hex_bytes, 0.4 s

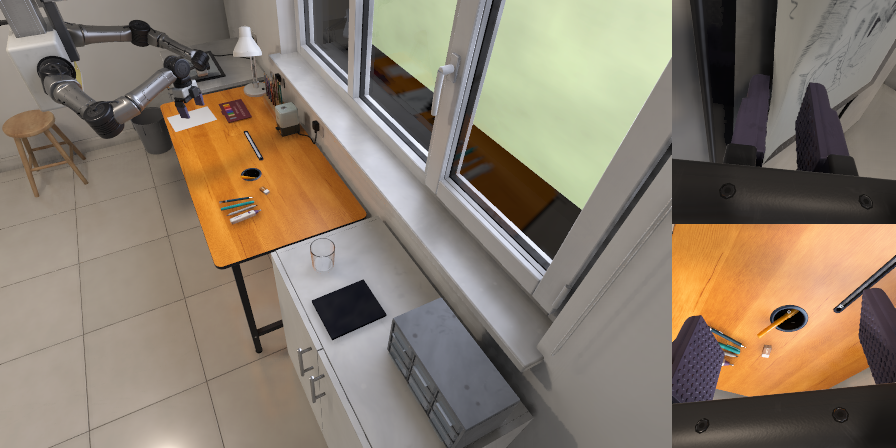R -582 897 1511, 9 100 -4, 34 0 94, 94. L -758 1100 2236, -30 71 64, -31 -71 64, 22. Base. Camera 1899, 0 72 69, 100 0 0

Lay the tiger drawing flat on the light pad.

8008008008008008000099138884E98417FB803B4C800800800
